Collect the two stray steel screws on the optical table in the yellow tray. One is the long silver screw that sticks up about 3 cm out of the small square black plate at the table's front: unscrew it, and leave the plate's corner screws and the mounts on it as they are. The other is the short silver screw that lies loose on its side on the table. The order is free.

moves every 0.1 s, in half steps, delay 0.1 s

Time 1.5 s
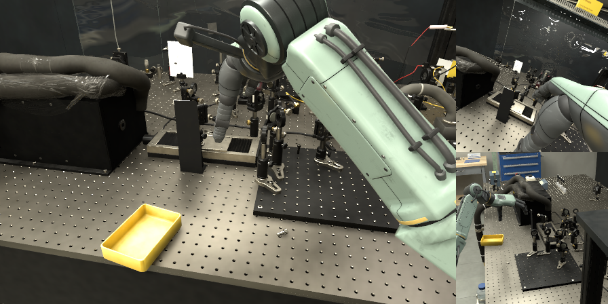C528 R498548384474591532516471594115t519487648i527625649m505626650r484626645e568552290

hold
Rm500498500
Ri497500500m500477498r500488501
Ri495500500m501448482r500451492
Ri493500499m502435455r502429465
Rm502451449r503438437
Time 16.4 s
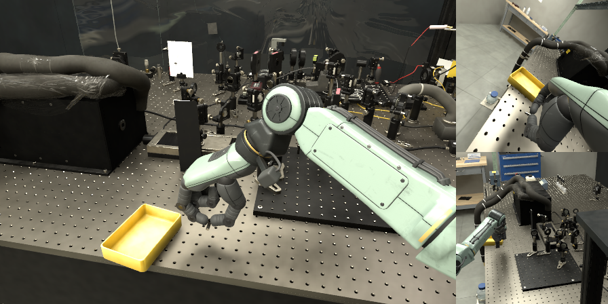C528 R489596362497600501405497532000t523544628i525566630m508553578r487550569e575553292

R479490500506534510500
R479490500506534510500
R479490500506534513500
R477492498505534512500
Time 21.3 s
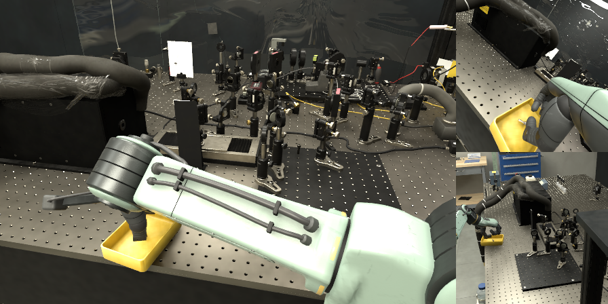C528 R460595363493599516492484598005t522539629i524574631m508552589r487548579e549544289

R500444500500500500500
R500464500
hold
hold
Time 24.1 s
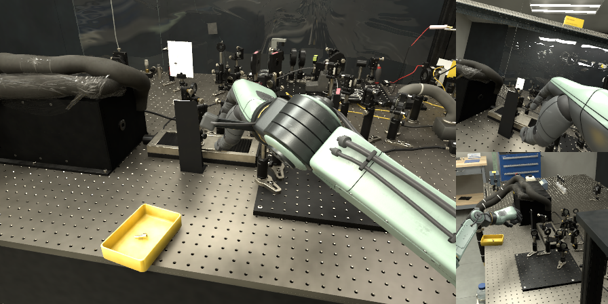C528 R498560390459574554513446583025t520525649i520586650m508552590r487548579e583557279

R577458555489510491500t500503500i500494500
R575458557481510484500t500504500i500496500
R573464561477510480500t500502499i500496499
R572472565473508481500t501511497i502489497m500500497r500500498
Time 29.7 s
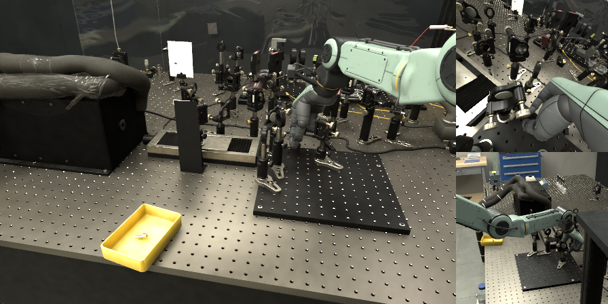C528 R544595443479595476501525597007t523539648i521577650m508553590r487549580e579520345

R523500509t496497501
R516500518
R505498525t497503499
R494496526t499505499
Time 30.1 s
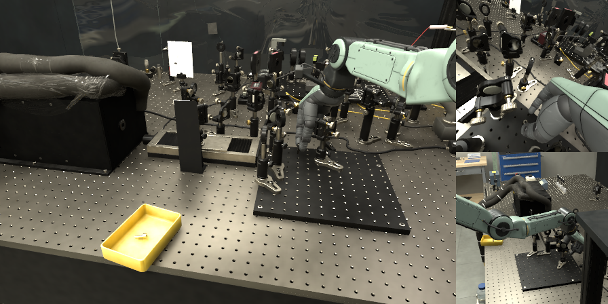C528 R548596444479595475500526597016t519530650i521577650m508553590r487549580e581520345

R483496520t501507499
R475496508t504507499
R474498494t506504499
R477500483t508501500
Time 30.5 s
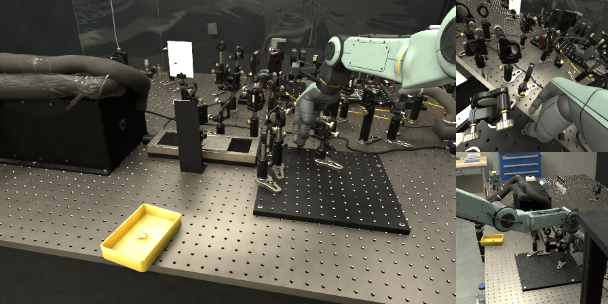C528 R546595448479595475500526597007t513539648i521577650m508553590r487549580e579513351

R486502475t507496501
R502502475t503493502
R518500484t500493502
R525500495
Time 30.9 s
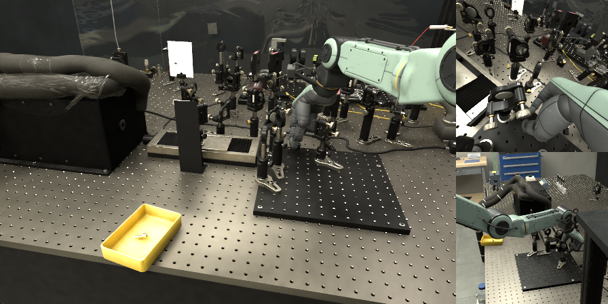C528 R544595443479595475500525597008t523537648i521577650m508553590r487549580e579520345

R522500507t498498501
R516500515t497501500
R509498513t496503499
Rt497506498
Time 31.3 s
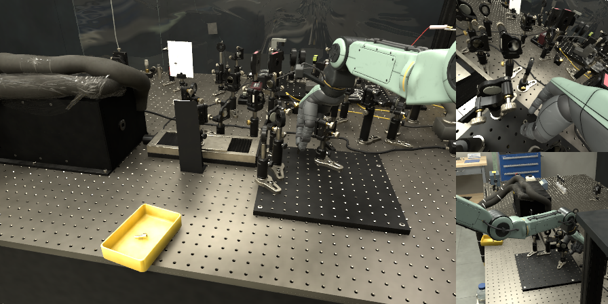C528 R548595444479595475500526597016t520530650i521577650m508553590r487549580e581520345

Rt499506498
Rt501505499
R498498501t502504499
hold
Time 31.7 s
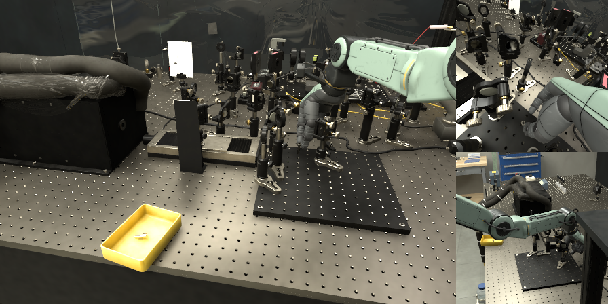C528 R548595445479595475500525597011t517535648i521577650m508553590r487549580e581520346

hold
Rt503502500
hold
R497500503t504501501
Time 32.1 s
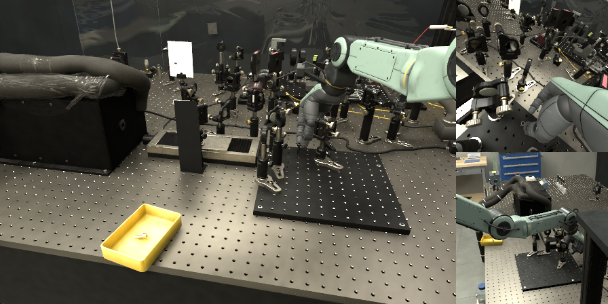C528 R549595445479595475500525597009t518537648i521577650m508553590r487549580e581520346

R494500511
R489500518
R480500514t505501500
R474500504500500500500
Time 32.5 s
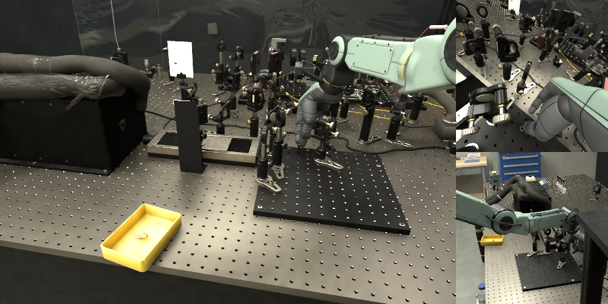C528 R547595447479595475500526597007t517538648i521577650m508553590r487549580e580515349

R474502491t506498501
R484500482t502496501
R496500477
R507500478t499497500
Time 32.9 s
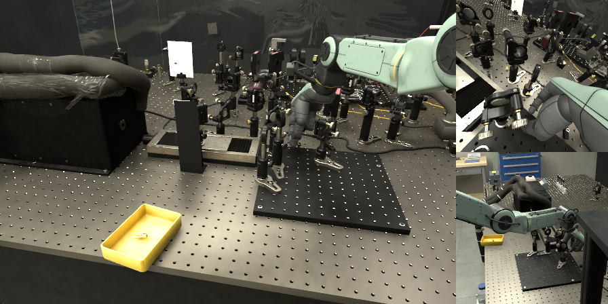C528 R543595445479595475500525597009t523537649i521577650m508553590r487549580e578516348

R517500486t497499500
R523500496
R522500507t496501500
R517500517t496503499
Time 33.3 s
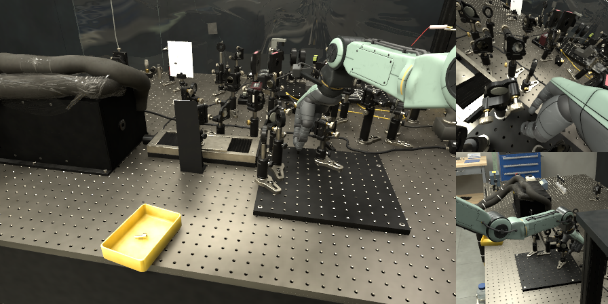C528 R546595443479595475500525597013t521532650i521577650m508553590r487549580e580522344

R505498525
R494498526t500506498
R482498516
R474498504t503504499
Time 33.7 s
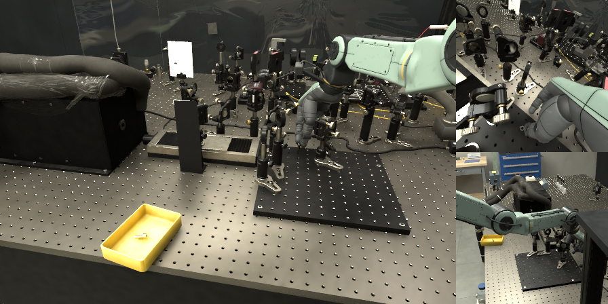C528 R547595447479594475500526597009t516536648i521577650m508553590r487549580e580515349

R475500492t504501500
R482500482t505498501
R495502475t503496502
R506502476t501494502
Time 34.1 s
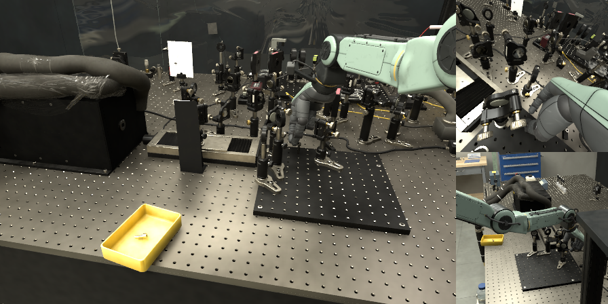C528 R543594445479595475500525597005t521541647i521577650m508553590r487549580e578516349

R518500484t499494502
R525500495t498496501
R522500507t497498500
R516500518t497501499
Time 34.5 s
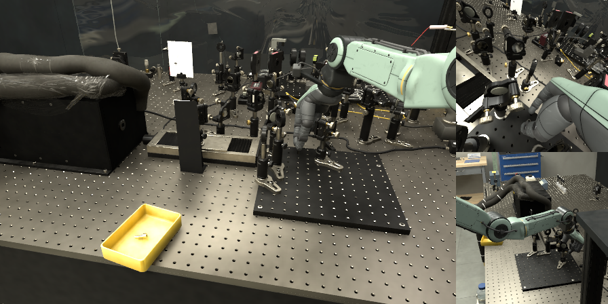C528 R546594443479595475500525597013t522532650i521577650m508553590r487549580e580522344

R505498525
R494498524t499505499
R482498516t502507499
R474498507t504507499
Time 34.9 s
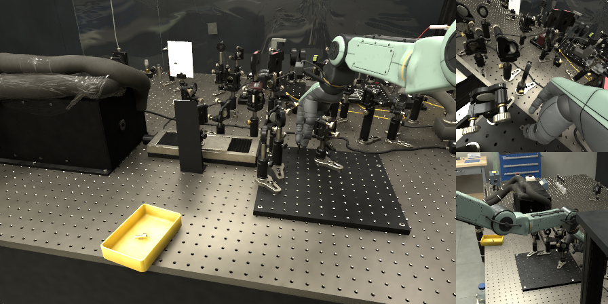C528 R548594447479594475500526597013t515532649i521577650m508553590r487549580e580516349

R474498494t506504500
R477500480t508501501
R491502474t505497501
R505502475t502494501
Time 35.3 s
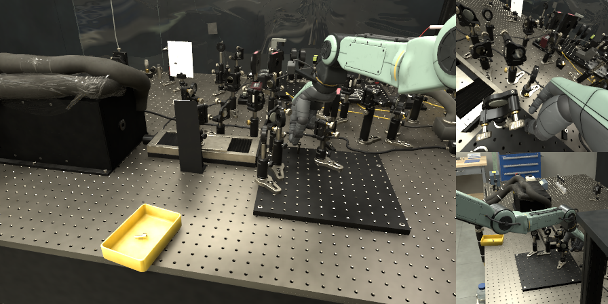C528 R543594446479595475500525597004t521541648i521577650m508553590r487549580e578516348

R518500484t500495501
R525500495t499496501
R522500507t497498500
R516500518t496501500
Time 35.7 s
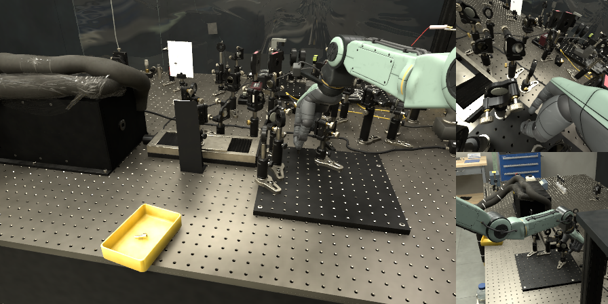C528 R546594443479595475500525597013t523533650i521577650m508553590r487549580e580522344

R504498526t497503499
R494498526t498506499
R483498517t501508498
R474498507t504508499
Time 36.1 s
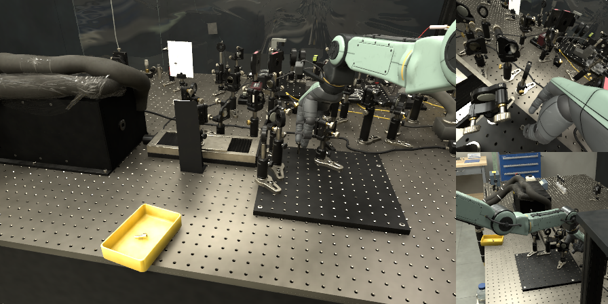C528 R548594447479594475500526597013t515532649i521577650m508553590r487549580e580516349

R474498494t506504500
R477498483t508501501
R489502475t506497501
R505502475t503494501
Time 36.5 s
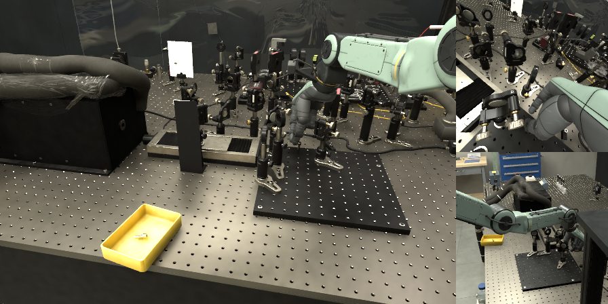C528 R543594446479595475500525597004t521542648i521577650m508553590r487549580e578516348

R518500484t500494501
R523500496t498495501
R522500507t496497500
R516500515t496501500
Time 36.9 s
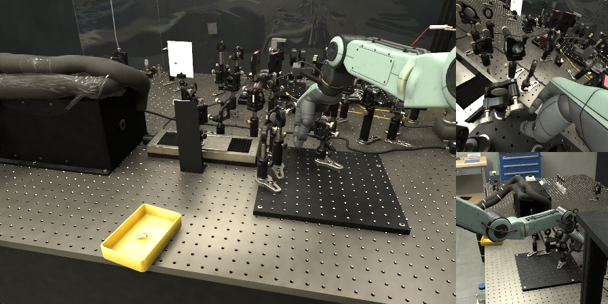C528 R546594443479595475500525597013t523533649i521577650m508553590r487549580e580522344

R509498513t496503499
Rt498506499
Rt500506499
R498498501t501505499
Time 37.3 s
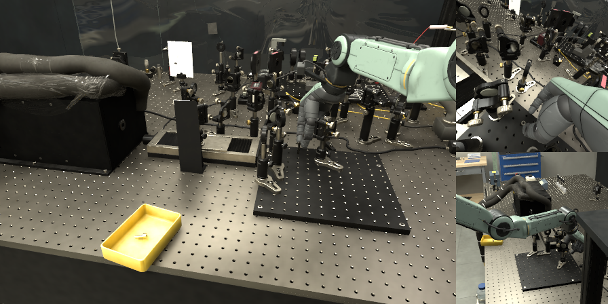C528 R548594445479594475500525597013t518533649i521577650m508553590r487549580e581520346

Rt502505499
hold
hold
Rt503502500
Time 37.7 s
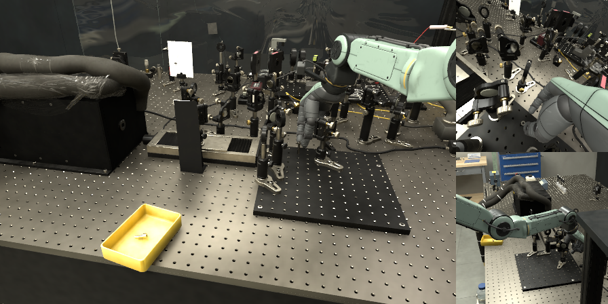C528 R548594445479595475500525597009t517536648i521577650m508553590r487549580e581520346

hold
Rt504501500
R495500507
R492500515
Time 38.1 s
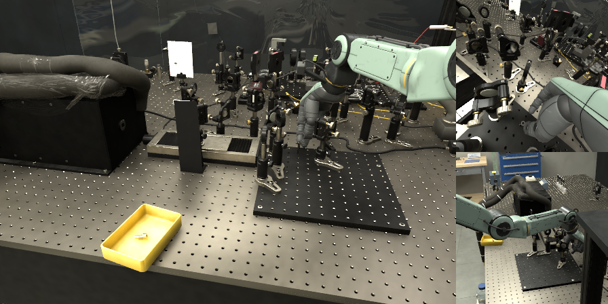C528 R548594445479595475500525597009t518537648i521577650m508553590r487549580e581520346

R485500516t505501500
R477500510
R475500498t506498501
R479502484
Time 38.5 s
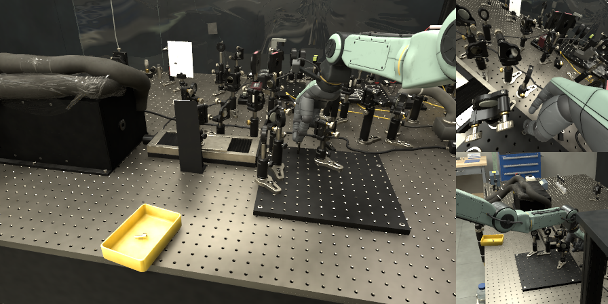C528 R545593448479594475500526597006t521539648i521577650m508553590r487549580e579514350

R490500479t500496501
R502500477t498498501
R513500484t497499500
R521502490t496500500
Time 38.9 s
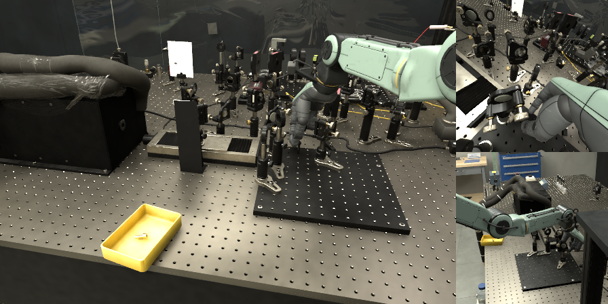C528 R543593443479595476500525597010t523535649i521577650m508553590r487549580e579519346

R523500502
R520500511t496502499
R511496522
R501498526t499505499
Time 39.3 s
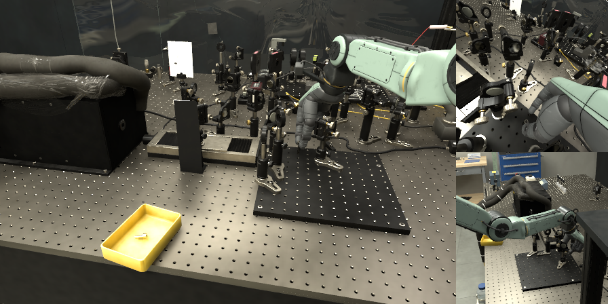C528 R548594444479595475500525597014t518532649i521577650m508553590r487549580e581521345

R488498523t501506499
R478498511t503505499
R475498498t504503500
R477500485t506500501
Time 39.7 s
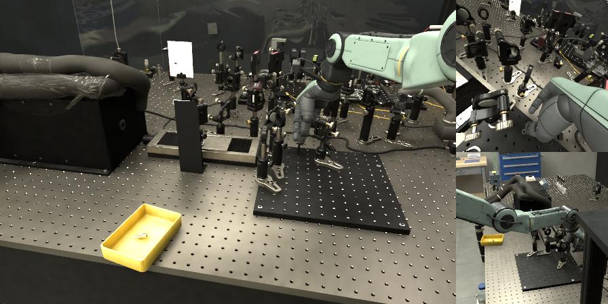C528 R546593448479594475500526597006t516540647i521577650m508553590r487549580e580514350

R487500479t504497501
R500502476t502494501
R511502480t500493501
R522500489t498494501
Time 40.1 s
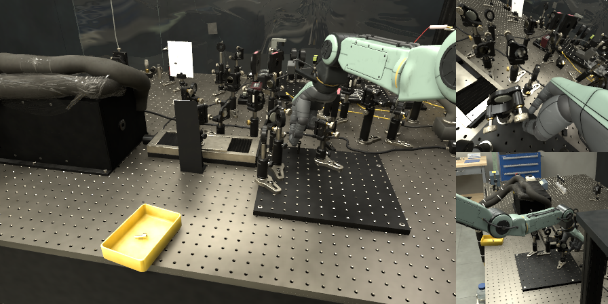C528 R543593444479595475500525597007t523539648i521577650m508553590r487549580e579519346

R525498502t497496501
R520500514t497499500
R510498523t497501500
R498498525t499504499
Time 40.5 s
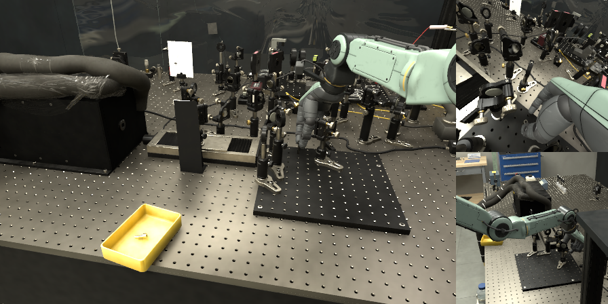C528 R548593444479595475500525597016t519530650i521577650m508553590r487549580e581521345

R489498520t501506499
R478498511t503507499
R473498499t505505500
R474500485t507502500
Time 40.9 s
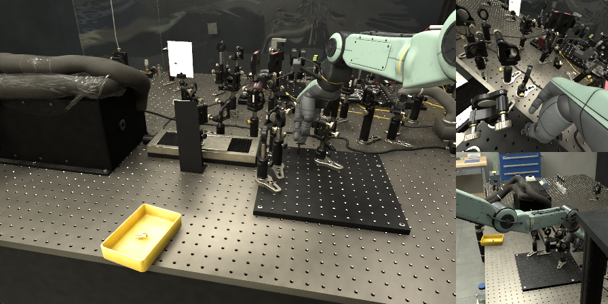C528 R546593448479594475500525597008t514537648i521577650m508553590r487549580e580514350

R485502476t507499501
R498502473t503496501
R511500480t500495501
R522500489t499495501
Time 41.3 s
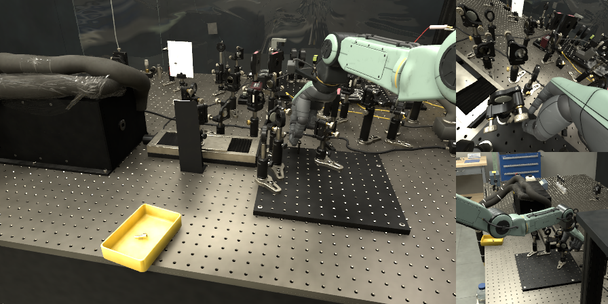C528 R543593444479595476500525597007t523538648i521577650m508553590r487549580e579519346

R524500500t498497501
R519500513t496499500
R512498516t496502499
R506498510t497505499
